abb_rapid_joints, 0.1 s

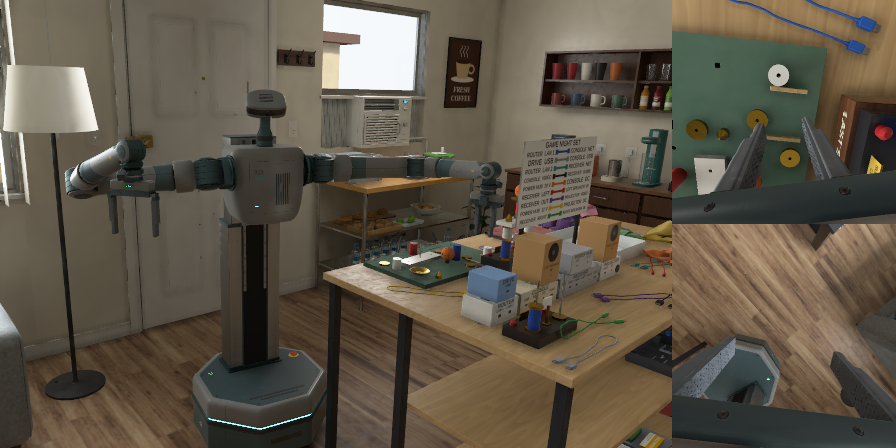R joints 109 104 -81 130 104 -113 68, 285 -543 234, 0 0 -100, -63 -78 0, 128. L joints 87 81 -82 63 -92 95 -83, 477 790 134, 0 -1 -100, 91 42 -1, 48. Torso joints 656. Base. Camera 2108 -854 712, -84 49 -24, 49 87 3
T_ROB_R: MoveAbsJ [108.7,104.1,-81.2,130.4,104.3,-113.2,67.8], vmax, fine, tool0;
T_ROB_R: g_MoveTo 128.0;
T_ROB_L: MoveAbsJ [87.2,81.3,-82.3,63.5,-92.1,94.6,-83.1], vmax, fine, tool0;
T_ROB_L: g_MoveTo 48.5;
Set_torso [656.1];
Set_base [0.0,0.0,0.0];

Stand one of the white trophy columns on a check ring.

T_ROB_L: MoveAbsJ [83.3,80.8,-83.1,52.4,-90.9,89.6,-88.1], vmax, fine, tool0;
Set_base [-0.1,0.1,0.0];
